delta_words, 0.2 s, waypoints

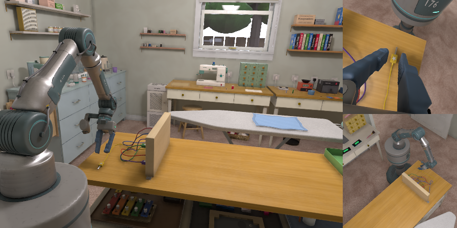R -331 527 1029, -6 81 -58, -99 0 11, 28. Base. Camera 1382, 1 30 95, 100 -4 0

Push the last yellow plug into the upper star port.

R left 1 down 16 near 2 tipaway 0 B500500500
